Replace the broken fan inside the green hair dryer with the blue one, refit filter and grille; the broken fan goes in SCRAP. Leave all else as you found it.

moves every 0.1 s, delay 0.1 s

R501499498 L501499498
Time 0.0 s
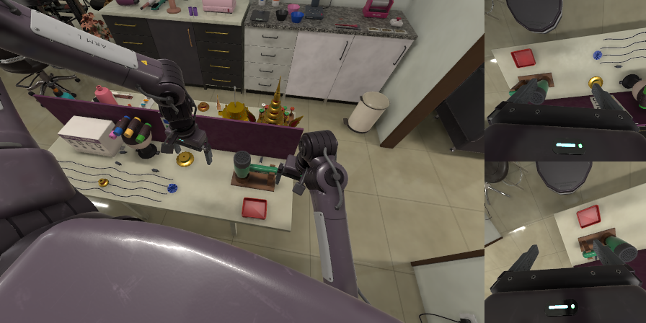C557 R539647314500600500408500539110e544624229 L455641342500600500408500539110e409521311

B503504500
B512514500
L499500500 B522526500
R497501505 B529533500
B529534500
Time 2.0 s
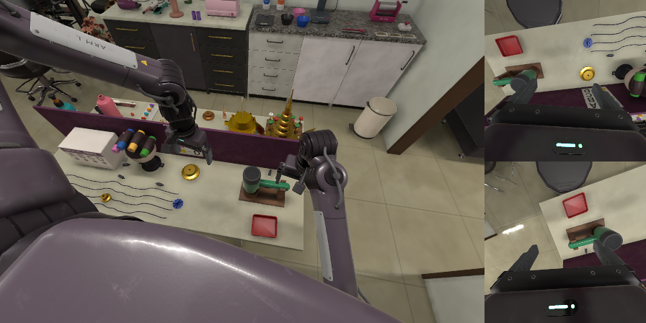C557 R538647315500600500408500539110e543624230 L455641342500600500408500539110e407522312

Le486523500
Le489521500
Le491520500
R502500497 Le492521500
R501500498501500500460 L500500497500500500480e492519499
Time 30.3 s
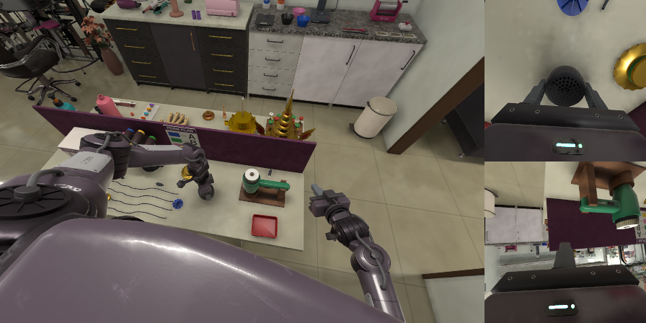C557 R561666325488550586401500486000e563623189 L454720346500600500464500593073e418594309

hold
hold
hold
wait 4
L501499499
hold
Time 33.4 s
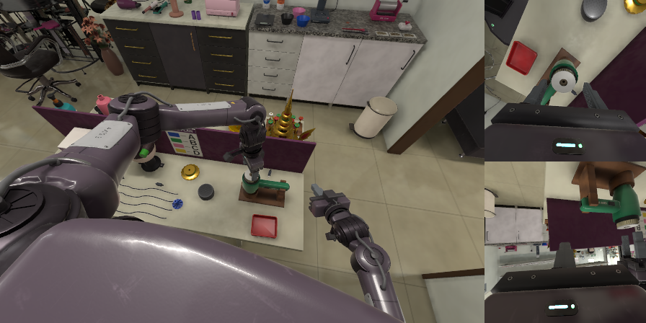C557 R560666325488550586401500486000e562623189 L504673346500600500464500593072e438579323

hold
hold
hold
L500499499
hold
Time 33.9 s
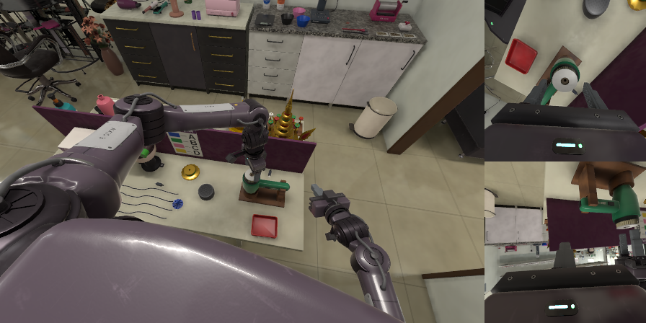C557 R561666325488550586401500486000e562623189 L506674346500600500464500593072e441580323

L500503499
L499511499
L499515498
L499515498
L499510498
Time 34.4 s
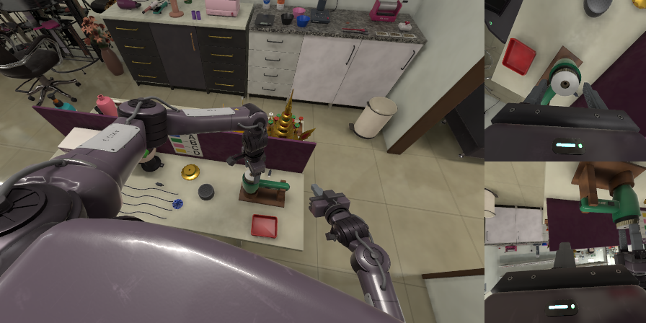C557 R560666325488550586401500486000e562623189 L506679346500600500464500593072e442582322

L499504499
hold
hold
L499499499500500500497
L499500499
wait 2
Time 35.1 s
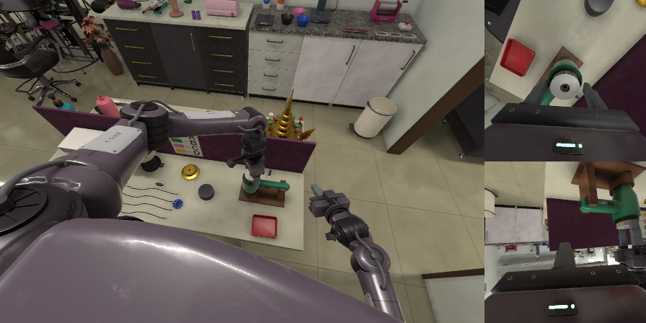C557 R560666325488550586401500486000e562623189 L506682346500600500464500593072e442583322

hold
L500499499500500500497
hold
L500499499500500500497
hold
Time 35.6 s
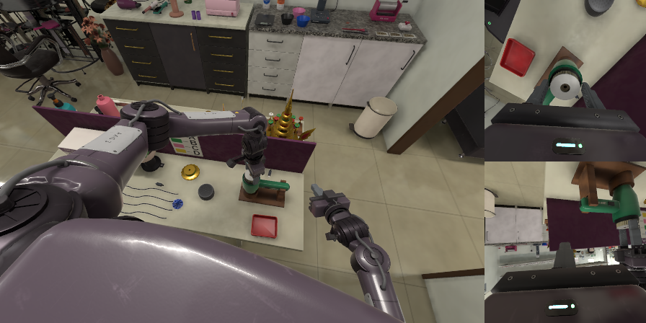C557 R560666325488550586401500486000e562623189 L506682346500600500464500593066e442583322

L499499499500500500497
hold
L499499499500500500497
hold
L500499499500500500497
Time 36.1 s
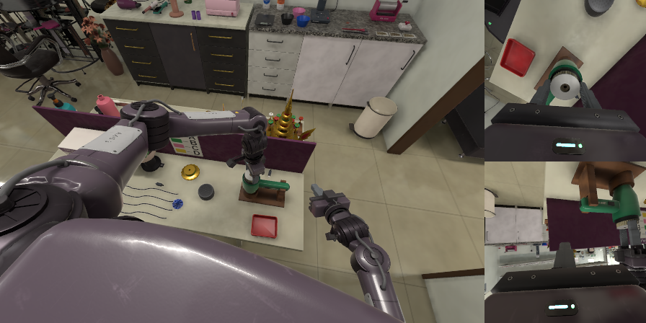C557 R560666325488550586401500486000e562623189 L506682346500600500464500593057e442583322

hold
hold
hold
hold
L499488499
L497477498
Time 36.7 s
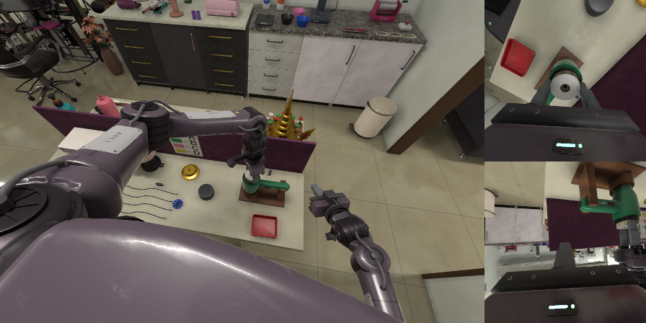C557 R560666325488550586401500486000e562623189 L506681345500600499464501593055e442583322

L487473492
L476476484e471484503
L465486477e463484500
L459496473e459492493
L457505471e459498488
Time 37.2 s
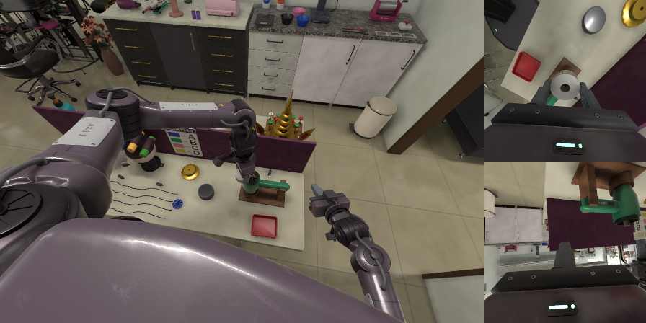C557 R560666325488550586401500486000e562623189 L494670338500600500464500593055e429576323

L459511473e463499486
L463521475e469505484
L468530478e477510484
L476538483
L483544488
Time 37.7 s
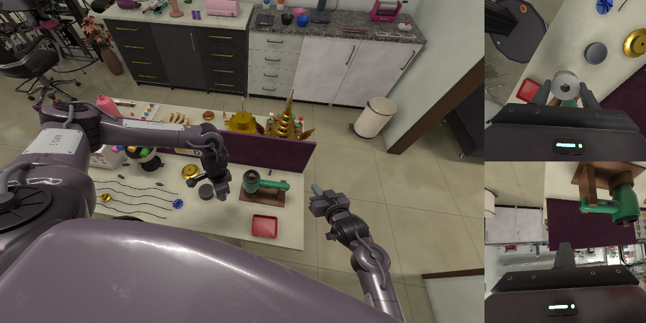C557 R561666325488550586401500486000e563623189 L475679327500600499464500593055e410577315

L491548493
L497549497
L499547499
L500544498e520520498
L500535498
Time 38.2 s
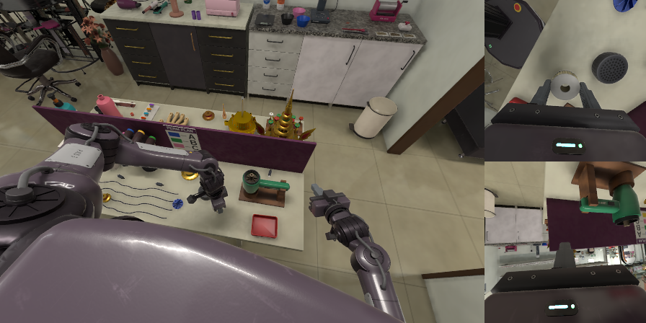C557 R561666325488550586401500486000e563623189 L470708324499600499464501593055e413588311

L500525499
L500517499
L500512499501500500516
L500506500
hold
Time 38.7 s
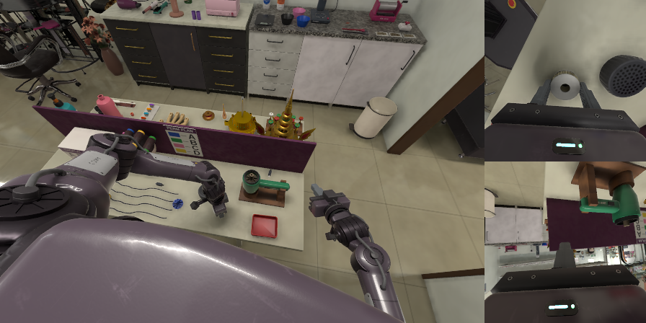C557 R561666325488550586401500486000e563623189 L470720324500600500464500593055e420595310

hold
hold
hold
hold
hold
R489504503 L500486499
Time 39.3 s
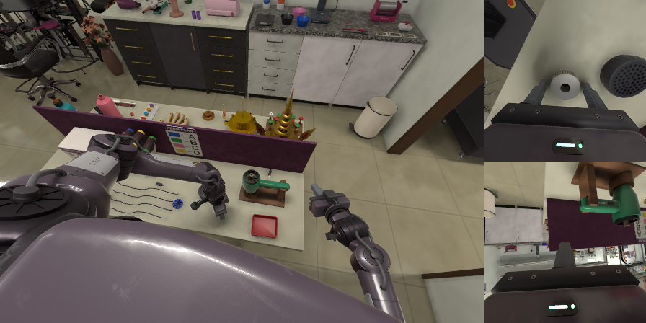C557 R561666325488550586401500486000e563623189 L470720324500600500464500593071e420595310

R476510507 L500472499
R464514511 L500459500
R457517514 L500450500e481475506
R453519516500501499500 L501445500e482473506
R453520516 L503445501e486476505
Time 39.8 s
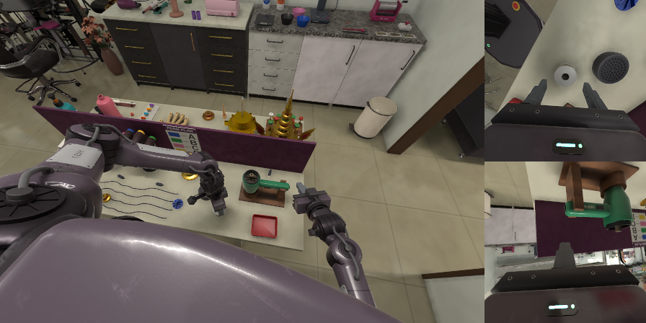C557 R546672331488550586401500486000e555625195 L470704324500600500464500593071e412587312

R455520514 L510447505e494480507
R458518513 L518450510
R468514510 L528458516
R479509507 L537469521499500500460
R489504502 L544482525499500500460
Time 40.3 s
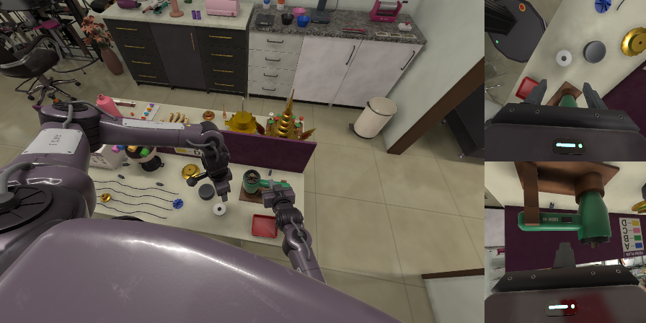C557 R524682339489550586401501487000e543627207 L478676328500600500464500593071e412577316

L547492527500500501460
L546498527
L542500526501500500461
L529506517
L515510509
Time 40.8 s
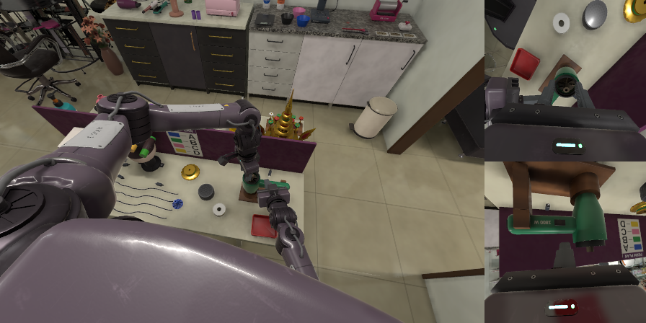C557 R520683340489550586401500487000e541627208 L499672342499600499464500593040e436579323

L505508503
hold
R500500499
hold
hold
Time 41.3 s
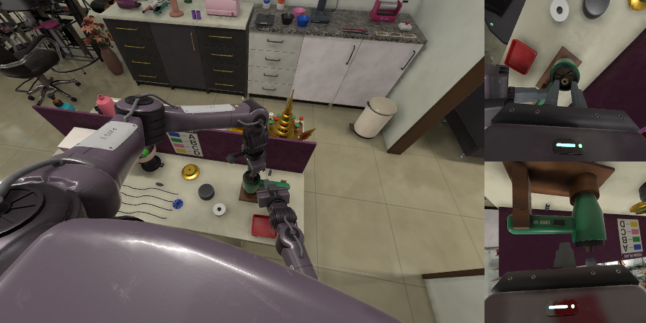C557 R520684340489550586401500487000e541627208 L506675346500600500464500593022e441580323

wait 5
R501499499
hold
hold
R501499498
hold
R500502501 L500504498e505498501
R499506507 L501513498
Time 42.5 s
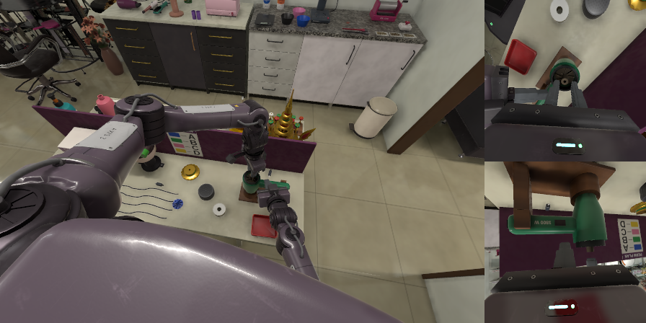C557 R521684340489550586401500487000e541627208 L506676346500600500464500593022e441580323

R499508509 L502518499
R500509506 L500519499
R500507503 L500513499500499500477
R500506500 L500505498
R500504499 L500500498
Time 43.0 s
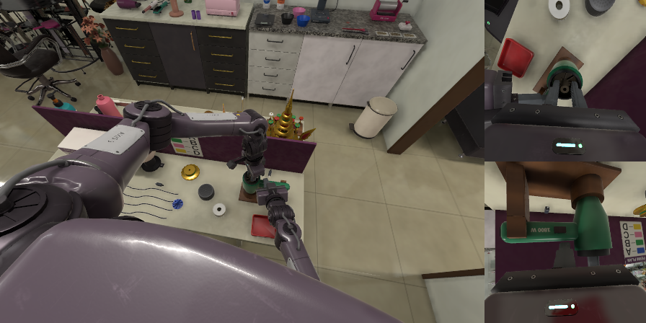C557 R520688343489550586401500487000e540627213 L506684345499600500463500593022e444583321

L500499498
hold
R501502498
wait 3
R501505497 L500496499
R501508498 L500492499
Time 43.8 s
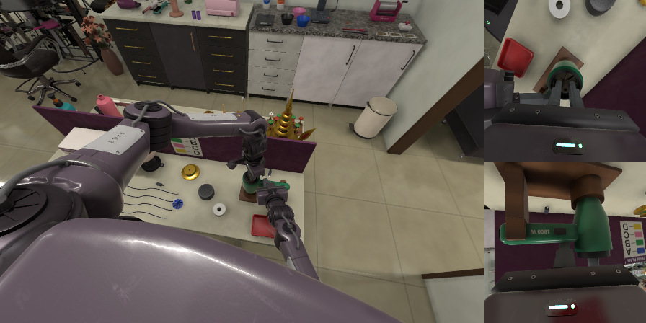C557 R520689344489549586401500487000e540627214 L506684346500600500463500593014e444583322

R501510497 L500489499
R501511495 L501487499
L501488499
hold
R502512494 L501488500
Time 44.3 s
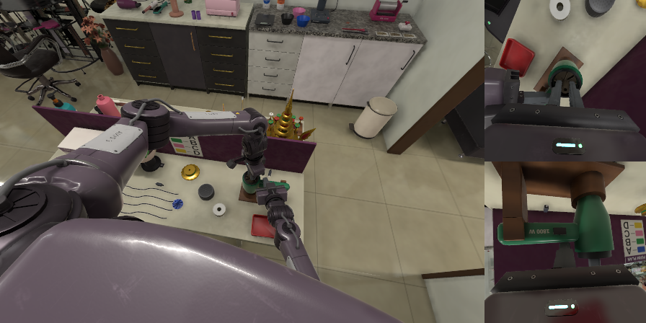C557 R520689345489547587401500487000e540626215 L506682345500600500463500593014e443582322

hold
hold
R502501492 L501483498
R504491489 L502473495
R512485488 L506473481
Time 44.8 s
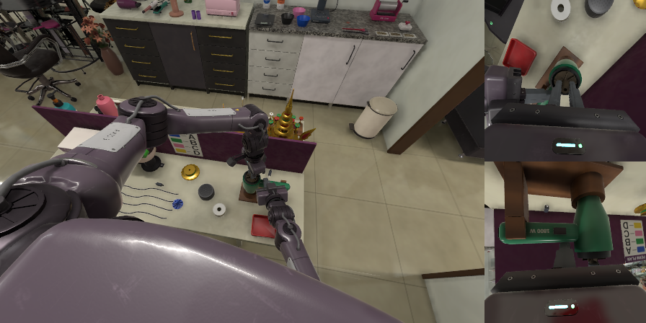C557 R520688343489549587401500487000e541627213 L506677345500600499463501593014e442581322

R521479488 L512481464e502495502
R534479484 L515496453e509496502
R543478482 L517505450e512503499
R548478481 L517511451e514512496
R547478481 L516517454e516515494
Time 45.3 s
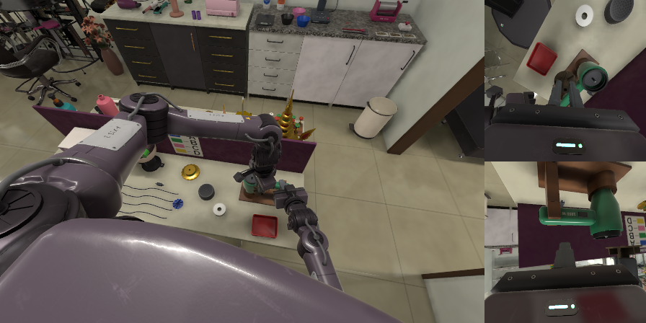C557 R537677336489550586401500487000e548627202 L513673325500600500463500593014e443579323

R545478481 L513526459
R542479483 L511534466
R532484486 L507542476
R522489490 L504546485
R510494495 L501547493
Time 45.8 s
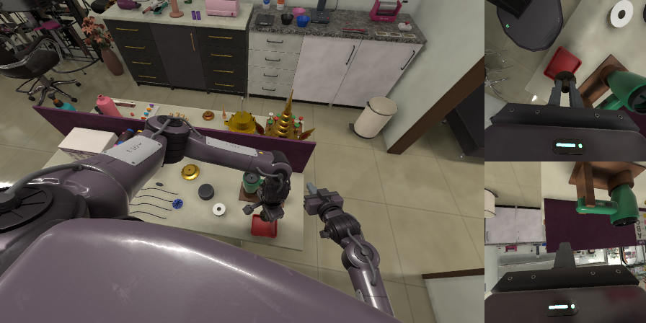C557 R558667327489550586401500487000e560624191 L519691307499600500463500593014e452590318

R502497499 L500544497
R499500500 L499534499
L499523500
L499511500
hold
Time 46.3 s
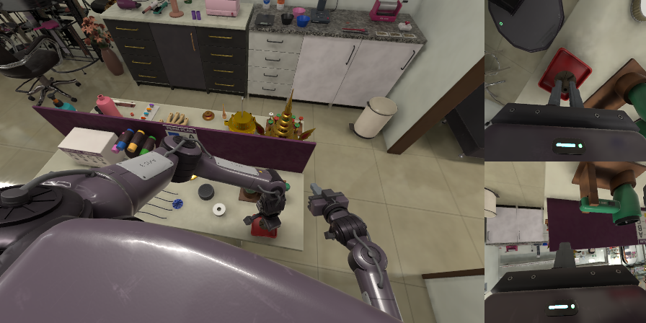C557 R560666326489550586401500487000e562623190 L519710306499600500463500593014e457599311

hold
L499499499
hold
hold
R498499500 L498500499
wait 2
L499499500
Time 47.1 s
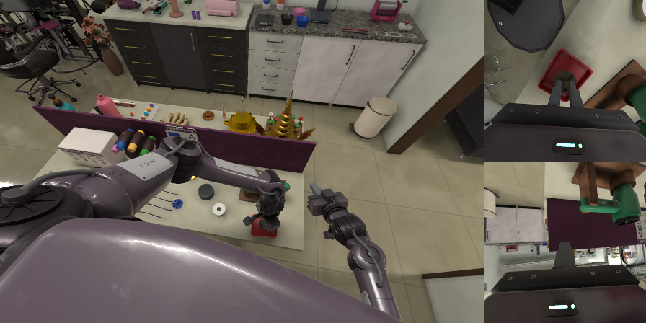C557 R560666326489550586401500487000e561623190 L519710305499600500463500593014e457599310

hold
L500504500
L500513499
L499518499
L499515499
L499509499500501499518
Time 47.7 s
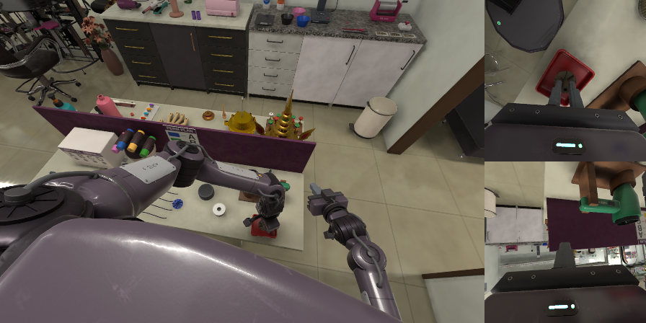C557 R560666326489550586401500487000e562623190 L519715306499600500463500593014e459601308

L499504499
hold
hold
hold
hold
